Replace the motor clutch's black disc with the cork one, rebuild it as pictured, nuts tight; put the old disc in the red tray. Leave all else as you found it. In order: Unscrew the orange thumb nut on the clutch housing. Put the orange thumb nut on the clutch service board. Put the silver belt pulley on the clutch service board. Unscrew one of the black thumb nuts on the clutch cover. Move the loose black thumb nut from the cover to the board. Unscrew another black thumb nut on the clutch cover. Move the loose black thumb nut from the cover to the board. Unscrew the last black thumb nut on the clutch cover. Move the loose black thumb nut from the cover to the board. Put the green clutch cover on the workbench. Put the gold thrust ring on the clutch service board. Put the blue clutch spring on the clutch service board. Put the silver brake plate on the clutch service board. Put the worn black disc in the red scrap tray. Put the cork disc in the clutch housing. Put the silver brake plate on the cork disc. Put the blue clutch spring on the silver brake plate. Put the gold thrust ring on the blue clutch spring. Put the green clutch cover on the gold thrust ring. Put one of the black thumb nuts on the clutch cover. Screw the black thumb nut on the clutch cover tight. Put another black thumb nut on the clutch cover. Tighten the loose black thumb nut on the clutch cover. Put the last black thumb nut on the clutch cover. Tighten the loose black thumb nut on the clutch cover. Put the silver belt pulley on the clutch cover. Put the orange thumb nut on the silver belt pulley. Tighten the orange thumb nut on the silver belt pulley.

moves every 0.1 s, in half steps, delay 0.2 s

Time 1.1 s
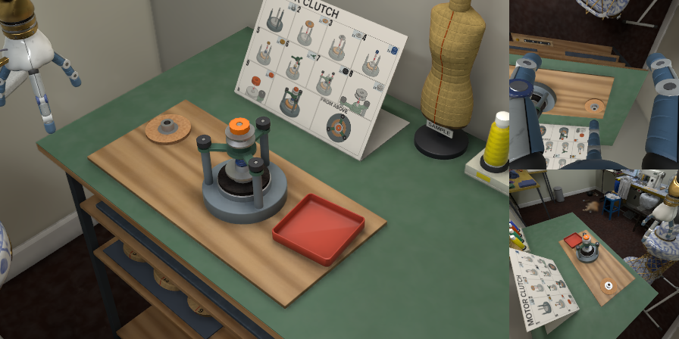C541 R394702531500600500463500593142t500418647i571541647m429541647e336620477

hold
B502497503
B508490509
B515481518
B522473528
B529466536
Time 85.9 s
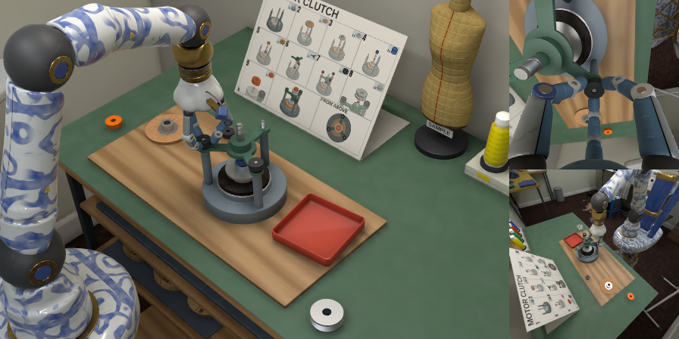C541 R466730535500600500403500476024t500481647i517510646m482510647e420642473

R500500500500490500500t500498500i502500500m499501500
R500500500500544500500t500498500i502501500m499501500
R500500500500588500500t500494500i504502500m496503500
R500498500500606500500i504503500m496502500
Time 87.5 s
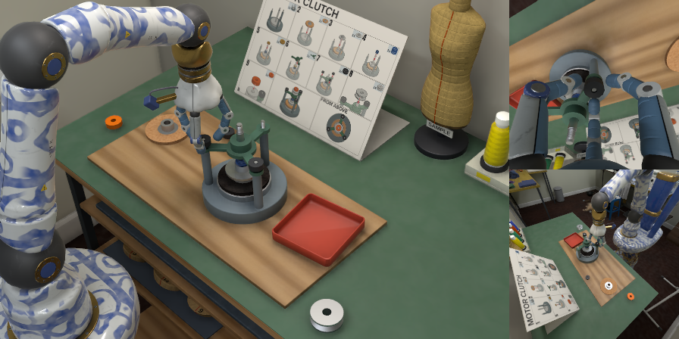C541 R466730535500600500543500590038t500473647i523514646m477514647e417642475

R500500498500608500500
R500500500500608500500
R500500500500608500500
R500500500500608500500
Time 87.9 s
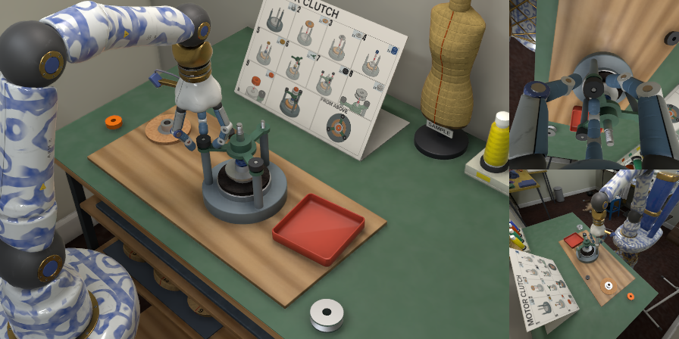C541 R466730535500600500592500539038t500473647i523514646m477514647e416642476

R500500500500608500500
R500500500500608500500
R500500500500608500500
R500498500500608500500
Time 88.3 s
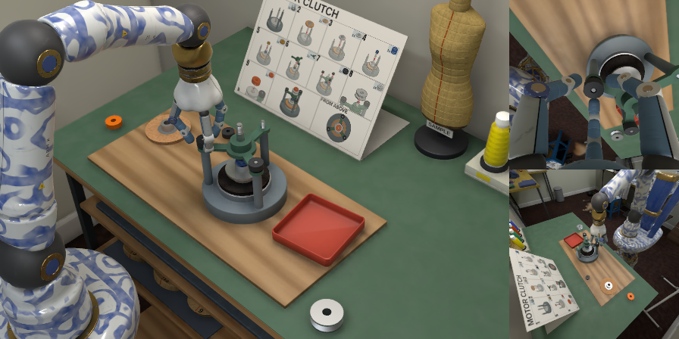C541 R466731535500600500591500458038t500473647i523514646m477514647e415642477

R500498500500606500500
R500500500500608500500
R500500498500608500500t500504499i498499500m503498499
R500500498500608500500t500506499i496498500m505497499
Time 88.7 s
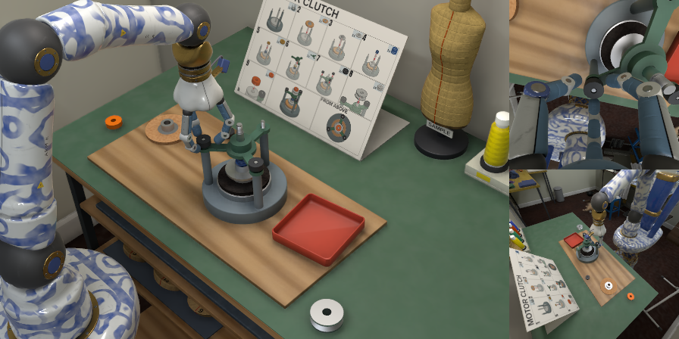C541 R466730535500600500531500405038t500473647i523514646m477514647e414642478

R500500500500600500500t500506500m505497500
R500500500500562500500t500505500i496497500m504498500
Rt500504500i496497500m504498500
Rt500501500i496497500m500499500
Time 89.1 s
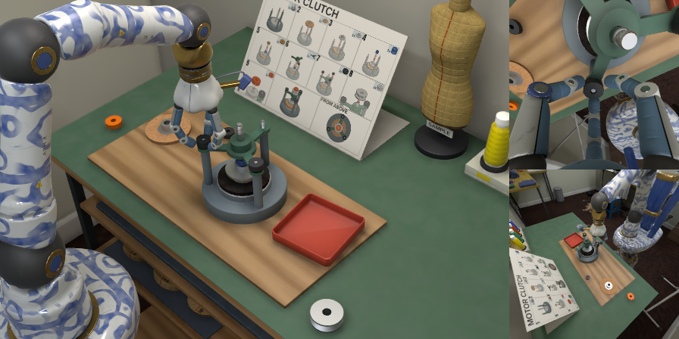C541 R466731535500600500457500410029t500478647i520512646m481511647e413642478

R500500500500500500500i498499500
Rt500506498i494497497m507496497
Rt500510496i490494494m512493494
R500500500500492500500i489494494m512493494
R500498500500454500500i490494495m510493495
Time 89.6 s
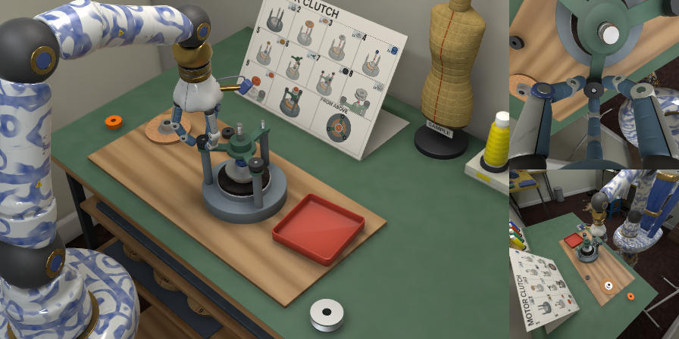C541 R466731535500600500453500412025t500480647i517510646m482511646e413642478

R500498500500414500500i491495496m510494496
R500498500500396500500
R500498500500392500500t500509496i490493495m512494495
R500498500500390500500t500510496m513493494
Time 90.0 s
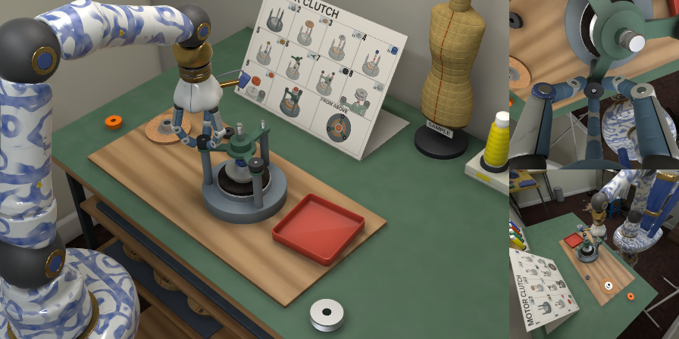C541 R466731535500600500506500400024t500480647i517510646m482510647e414642478

R500498498500390500500t500510495i489492494m513493493
R500498498502392500500
R500498500502392500500
R500498500500392500500t500510496m512494494
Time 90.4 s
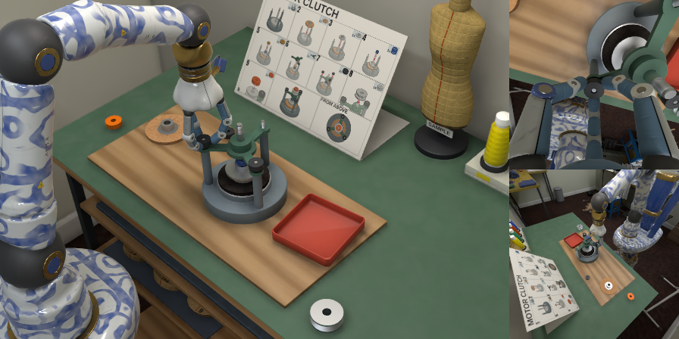C541 R466730535500600500572500430024t500480646i517510646m483510646e415642477

R500498500500392500500
R500498500500390500500
R500498500500392500500
R500498500500392500500
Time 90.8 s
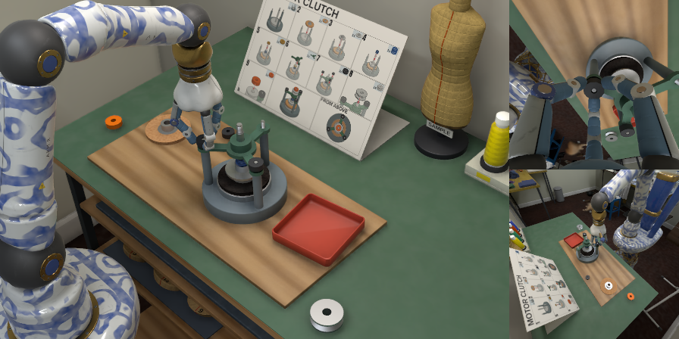C541 R466730535500600500600500506024t500480646i517510646m483510646e416642476

R500498500500392500500
R500498500500392500500
R500498500500392500500
R502498500500390500500
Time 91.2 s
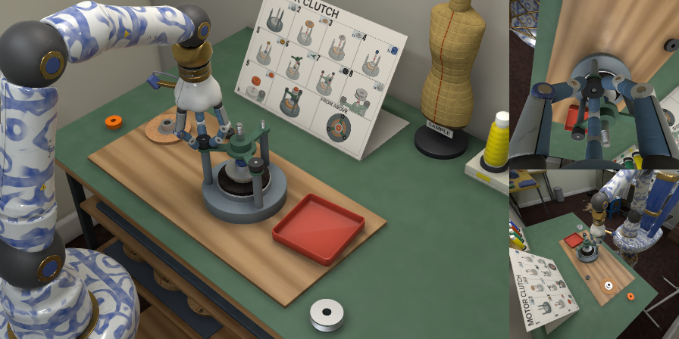C541 R466730535500600500563500577024t500480646i517510646m483510646e417642475

R502498500500392500500
R500498500502392500500
R500498500502392500500
R500498500500392500500
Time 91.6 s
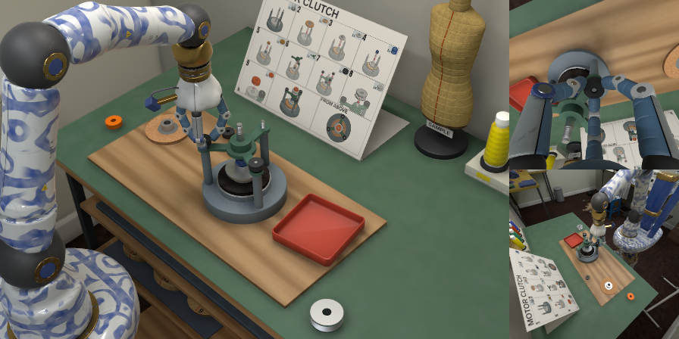C541 R466730535500600500485500599024t500480646i517510646m483510646e418642474

R500498500500392500500
R500498500500392500500
R500498500500390498500
R500498500500392498500
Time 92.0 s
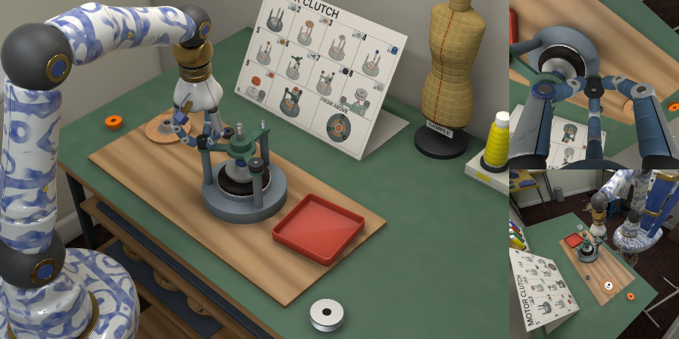C541 R466730535499600500417500556024t500480646i517510646m483510646e419642474

R500498500502392500500t500508497i491495496m508495496
R500498500500392500500t500503499i497498499m503498499
R500498500500400500500t500499500i501500500m499500500
R500498500500440500500t500499500i501500500m499501500
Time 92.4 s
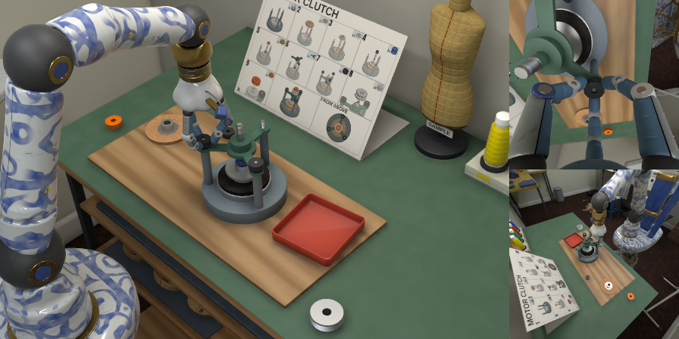C541 R466730535500600500403500476024t500480646i517510646m483510646e420642473

R500500500500490500500t500498500i502500500
R500500500500546500500t500498500i502501500m499501500
R500500500500588500500t500495500i504502500m496502500
R500500500500604500500m496502500
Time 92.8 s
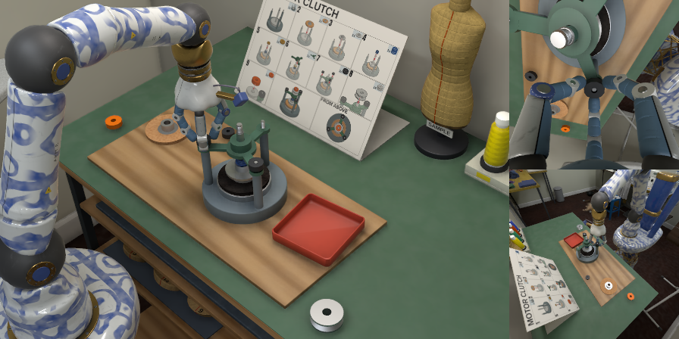C541 R466730535500600500414500449028t500478647i519511647m481511646e420642473

R500500500500608500500
R500498500500608500500
R500498500500608500500i501501500
R500500500500608502500
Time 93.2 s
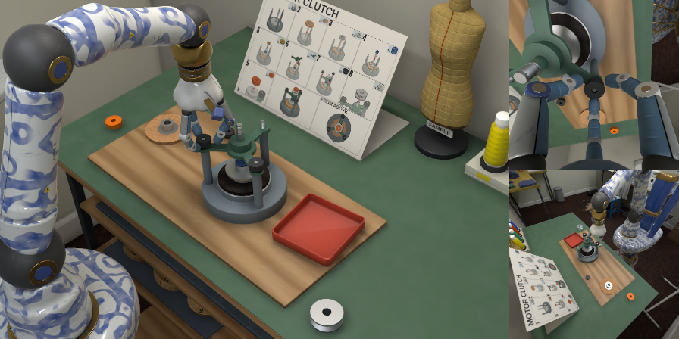C541 R466730535500600500403500525037t500474647i523513647m477513647e419642473

R500500500500608502500
R500500498500608500500
R500500498500608500500
R500500500500608500500
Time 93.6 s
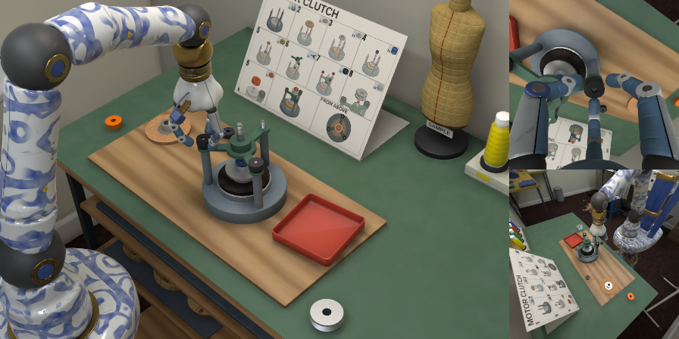C541 R466730535500600500453500588038t500473647i523513647m477514647e418642474

R500500502500608500500
R500500500500608500500
R500500500500608502500
R500500500500608502500
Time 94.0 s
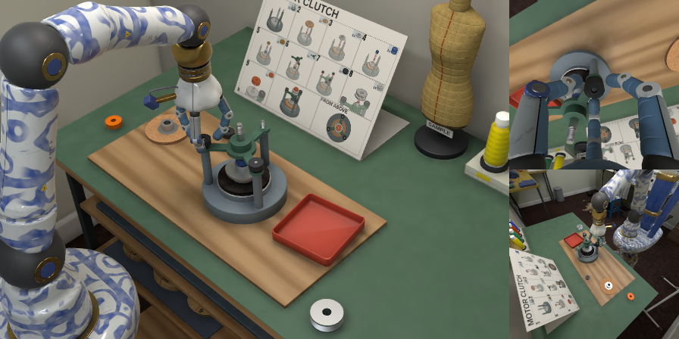C541 R466730535500600500543500590038t500473647i523514647m477514647e417642475

R500498500500608500500
R500498500500608500500
R500500500500608500500
R500500500500606500500
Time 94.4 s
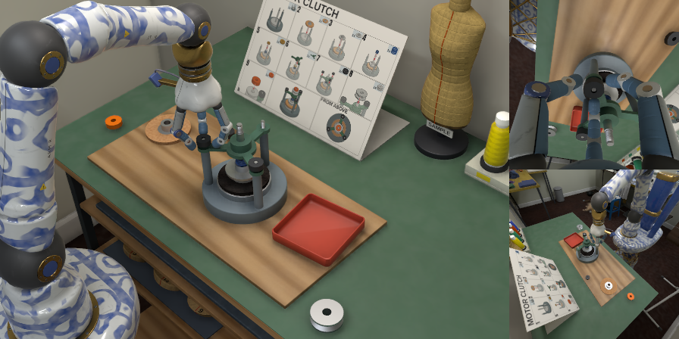C541 R466730535500600500592500538038t500473647i523514647m477514647e416642476

R500500498500608500500
R500500498500608500500
R500500500500608500500
R500500500500608500500
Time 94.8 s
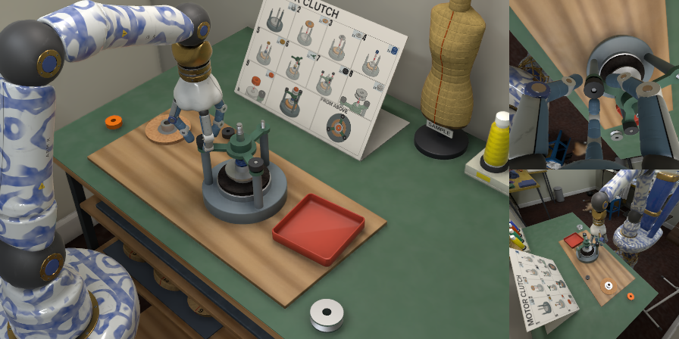C541 R466730535500600500586500449038t500473647i523514647m477514647e415642476

R500500500500608500500
R500500500500608500500
R500498500500608500500t500503500i497498500m502498500
R500498500500608500500t500506500i495497500m504497500
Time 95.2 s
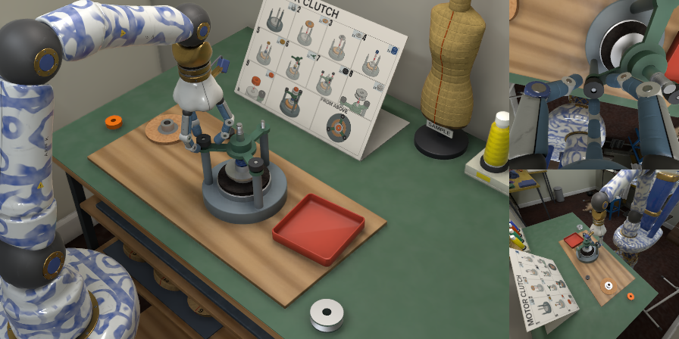C541 R466730535500600500520500402038t500473647i523514647m477514647e414642477

R500500500500600500500
R500500500500562500500t500506500i495497500m504498500
R500500500500520500500t500506500i495497500m504498500
Rt500500499i495497500m505497500
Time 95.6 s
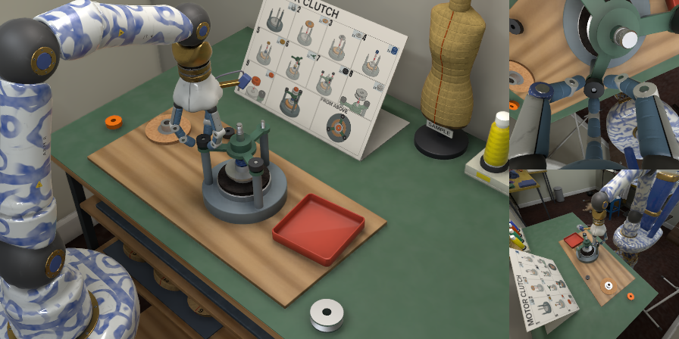C541 R466730535500600500457500410028t500479647i519511647m480511647e413642478

Rt500504498i496498498m504497498
Rt500508496i491495495m508495495
Rt500512495i487493493m512493493
R500500500500492500500
R500498500500454500500
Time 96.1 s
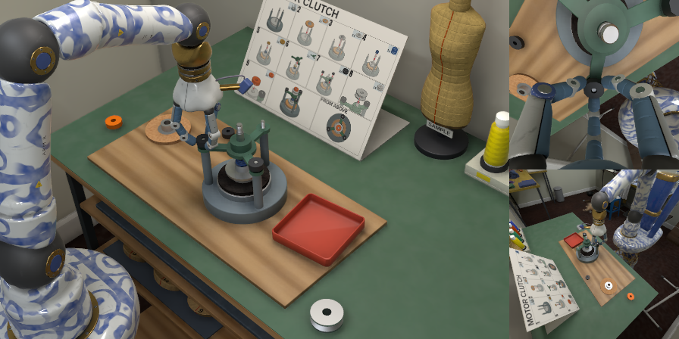C541 R466730535500600500453500412024t500480647i517510647m482510646e413642478

R500498500500414500500
R500498500500396500500
R500498500500392500500
R500498498500392500500
